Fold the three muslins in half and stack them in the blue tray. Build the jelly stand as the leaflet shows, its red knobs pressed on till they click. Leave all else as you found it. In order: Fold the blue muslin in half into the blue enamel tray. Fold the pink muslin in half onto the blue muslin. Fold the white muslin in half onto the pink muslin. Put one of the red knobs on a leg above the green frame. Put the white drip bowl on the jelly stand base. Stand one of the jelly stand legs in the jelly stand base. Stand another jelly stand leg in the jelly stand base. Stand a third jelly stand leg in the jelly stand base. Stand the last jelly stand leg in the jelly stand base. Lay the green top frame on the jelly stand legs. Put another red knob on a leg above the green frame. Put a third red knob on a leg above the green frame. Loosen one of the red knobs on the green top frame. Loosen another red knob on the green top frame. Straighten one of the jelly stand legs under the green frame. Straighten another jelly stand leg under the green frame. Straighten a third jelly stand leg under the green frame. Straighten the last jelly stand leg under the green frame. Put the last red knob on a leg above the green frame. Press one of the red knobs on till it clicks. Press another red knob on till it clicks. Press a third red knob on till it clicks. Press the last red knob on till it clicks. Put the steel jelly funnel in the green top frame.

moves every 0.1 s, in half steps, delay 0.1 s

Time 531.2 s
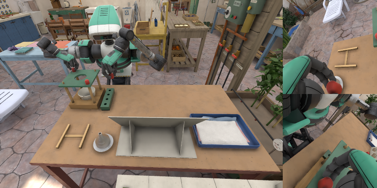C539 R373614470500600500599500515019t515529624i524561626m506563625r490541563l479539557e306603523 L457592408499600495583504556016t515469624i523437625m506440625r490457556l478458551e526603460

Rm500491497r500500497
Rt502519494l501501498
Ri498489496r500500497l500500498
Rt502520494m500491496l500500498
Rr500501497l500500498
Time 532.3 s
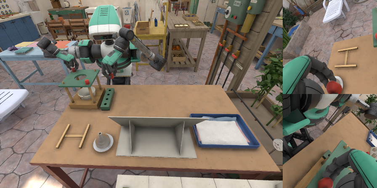C539 R373613470500600500599500515018t515529624i524561626m506563625r490542557l478541551e306603522 L457592408499600495583504556016t515469624i523437625m506440625r490457556l478458551e526603460

R500494500
hold
hold
hold
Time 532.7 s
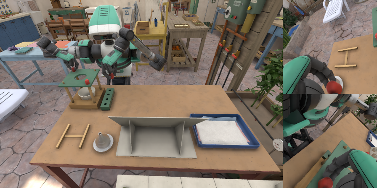C539 R373613470500600500599500515018t515529624i524561626m506563625r490543556l478542551e306603522 L457592408499600495583504556016t515469624i523437625m506440625r490457556l478458551e526603460

R500500500
R500502500
R500504500
R500504500
R500506500
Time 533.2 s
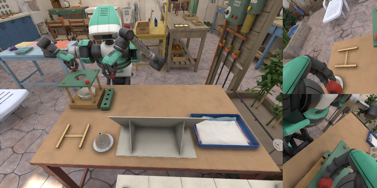C539 R373613470500600500599500515018t515529624i524561626m506563625r490543556l478542551e306603522 L457592408499600495583504556016t515469624i523437625m506440625r490457556l478458551e526603460

hold
R500504500
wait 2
R500506500
R500508500
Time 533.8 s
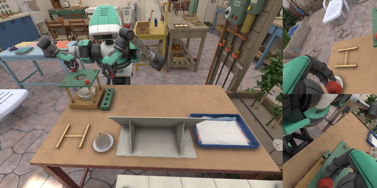C539 R373614470500600500599500515018t515529624i524560626m506562625r490543556l478542551e306603523 L457592408499600495583504556016t515469624i523437625m506440625r490457556l478458551e526603460

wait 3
R500504500
R500502500
R498500501
R498498501
hold
hold
R501498502
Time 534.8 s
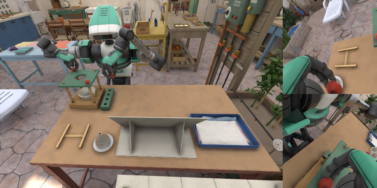C539 R373614470500600500599500515018t515529624i524560626m506563625r490543556l478542551e306603523 L457592408499600495583504556016t515469624i523437625m506440625r490457556l478458551e526603460

R501496502
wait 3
R500496500
R500494500
R500494500
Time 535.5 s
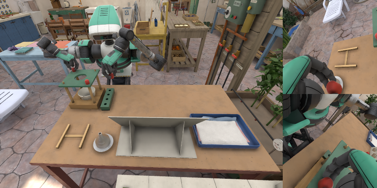C539 R373613470500600500599500515018t515529624i524560626m506563625r490543556l478542551e306603522 L457592408499600495583504556016t515469624i523437625m506440625r490457556l478458551e526603460

hold
R500496500
hold
hold
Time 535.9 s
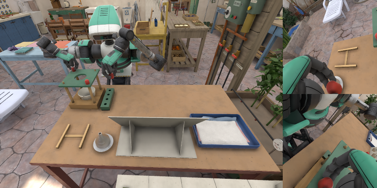C539 R373613470500600500599500515018t515529624i524560626m506563625r490543556l478542551e306603522 L457592408499600495583504556016t515469624i523437625m506440625r490457556l478458551e526603460

hold
hold
R500496500
R500494500
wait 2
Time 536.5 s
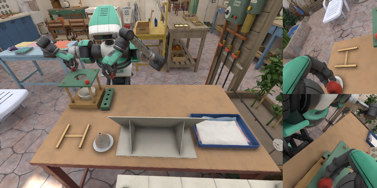C539 R373612470500600500599500515018t515529624i524561626m506563625r490543556l478542551e306603522 L457592408499600495583504556016t515469624i523437625m506440625r490457556l478458551e526603460

hold
L501506504500504504500
L502514506497506510500
L504524509495510515500
L503532514495514519500
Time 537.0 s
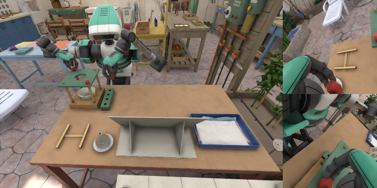C539 R373612470500600500599500515018t515529624i524561626m506563625r490543556l478542551e306603522 L457595408493600494584510553016t515469624i523437625m506440625r490457556l478458551e528607462

L503542518494518524500
L503548518496520527500
L503552520494522528500
L502554521494522528500
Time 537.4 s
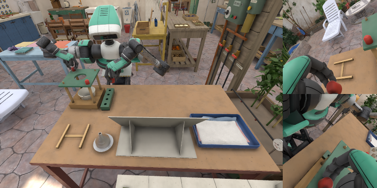C539 R373612470500600500599500515018t515529624i524561626m506563625r490543556l478542551e306603522 L457604412474596492588527540016t515469624i523437625m506440625r490457556l478458551e535620468

L502554521494522528500
L500556522494522528500e522562545
L497556520494522530500e516560547
L495558521494522530500
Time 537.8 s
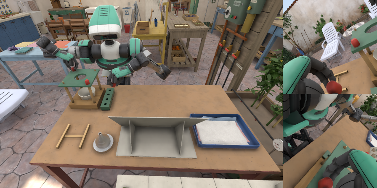C539 R373612470500600500599500515018t515529624i524561626m506563625r490543556l478542551e306603522 L457615416454589493585546525016t515469624i523437625m506440625r490457556l478458551e540633477

L489558521494522528500
L483562524494522528500
L474562523494522528500
L470562522494520528500
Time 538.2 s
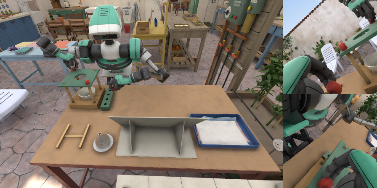C539 R373612470500600500599500515018t515529624i524561626m506563625r490543556l478542551e306603522 L453627420436577497577563510016t515469624i523437625m506440625r490457556l478458551e537646485

L467558521493520526500
L469552520493518522500
L476538516496514517500
L483526511498508511500
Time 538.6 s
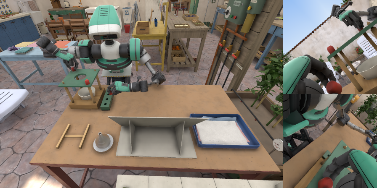C539 R373612470500600500599500515018t515529624i524561626m506563625r490543556l478542551e306603522 L447636424426567502567574499016t515469624i523437625m506440625r490457556l478458551e532655488

L490514506500504506500
hold
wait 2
R501500502
R501502502
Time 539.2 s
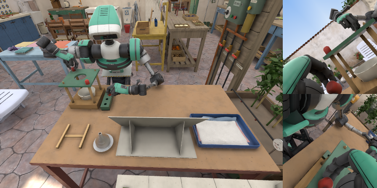C539 R373612470500600500599500515018t515529624i524561626m506563625r490543556l478542551e306603522 L445639425423564504564577497016t515469624i523437625m506440625r490457556l478458551e529658490

R500504500
R500504500
hold
hold
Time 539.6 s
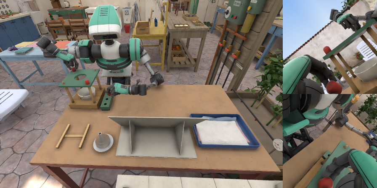C539 R373613470500600500599500515018t515529624i524561626m506563625r490543556l478542551e306603522 L445639425423564504564577497016t515469624i523437625m506440625r490457556l478458551e529658490

hold
R501500504
hold
R504500505 Lt501480493i499511496m500508496
R504500505t503520494
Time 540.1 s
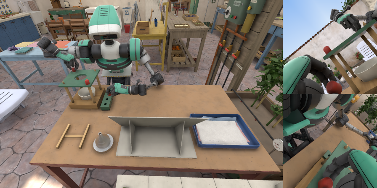C539 R374613471500600500599500515018t515529624i524560626m506563625r490543556l478542551e306603523 L445639425423564504564577497016t515469624i524437625m506440625r490457556l478458551e529658490

hold
hold
hold
R499498503
hold
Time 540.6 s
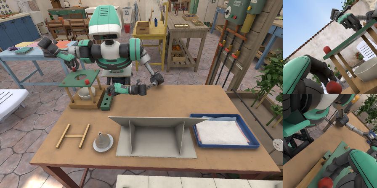C539 R374614471500600500599500515018t516529624i524561626m506563625r490543556l478542551e306603523 L445639425423564504564577497016t514469624i524437625m506440625r490457556l478458551e529658490

R498498505 Lt503480493
hold
hold
R499498503
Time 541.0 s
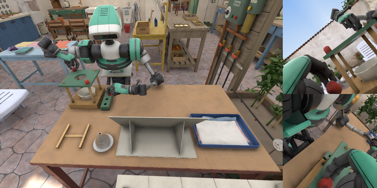C539 R374614472500600500599500515018t516529624i524561626m506563625r490543556l478542551e306603524 L445639425423564504564577497016t514469624i524437625m506440625r490457556l478458551e529658490

hold
hold
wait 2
R502498499
R503500497
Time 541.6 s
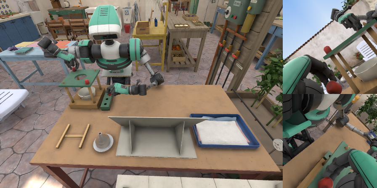C539 R374614472500600500599500515018t516529624i524561626m506563625r490543556l478542551e306603524 L445639425423564504564577497016t514469624i524437625m506440625r490457556l478458551e529658490

hold
R503500497 Lt504480493
hold
hold
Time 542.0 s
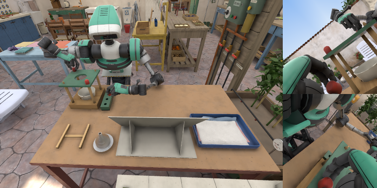C539 R374614471500600500599500515018t516529624i524561626m506562625r490543556l478542551e306603523 L445639425423564504564577497016t515469624i524437625m506440625r490457556l478458551e529658490

hold
Rt501510497i499494498m500495498
Rt500499500i500499500m500499500
Ri500501500m500501500
Rt500499500i500502500m500502500
